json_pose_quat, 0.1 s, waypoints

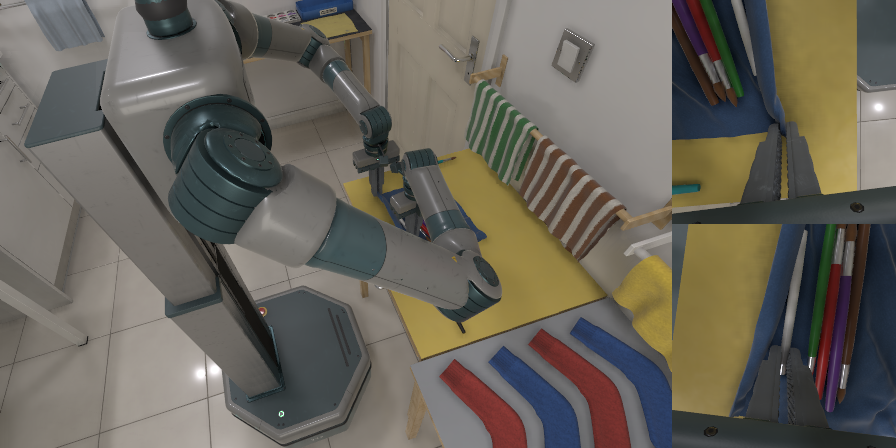R 462 1 778, 0 -1 -100, 99 12 0, 8. L 426 192 785, 0 0 -100, -100 -3 0, 7. Base. Camera 132 -585 1641, 12 63 -77, 95 -30 -9
{"right": {"position": [0.462, 0.001, 0.778], "rotation": [0.003, 0.662, 0.749, -0.003], "gripper": 0.008}, "left": {"position": [0.426, 0.192, 0.785], "rotation": [0.002, -0.716, 0.698, -0.002], "gripper": 0.007}, "base": [0.000, 0.000, 0.000]}

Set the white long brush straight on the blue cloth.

{"right": {"position": [0.463, -0.004, 0.779], "rotation": [0.004, 0.665, 0.747, -0.001], "gripper": 0.006}, "left": {"position": [0.427, 0.196, 0.785], "rotation": [-0.001, -0.721, 0.693, 0.001], "gripper": 0.006}}
